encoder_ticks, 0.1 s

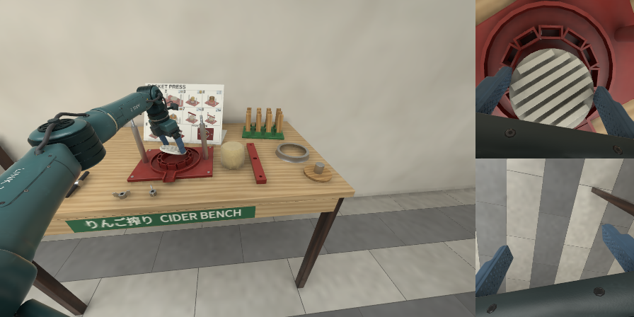R joints 152 62 -124 107 -59 105 -95, 365 -323 249, 0 -1 -100, 71 71 -1, 110. L joints 95 38 -90 31 -84 85 -28, 638 442 81, 18 -9 -98, -35 -94 2, 100. Torso joints 262. Base. Head 16 32. Camera 115 25 411, 81 23 -53, 27 -96 0
3780,2755,634,3267,1379,3238,971,110,3129,2478,1023,2397,1091,3017,1734,100,262,0,0,2048,2228,2414

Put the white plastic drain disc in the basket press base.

3780,2756,634,3267,1378,3238,971,110,3127,2451,1022,2348,1090,3023,1709,90,262,0,0,2048,2228,2414
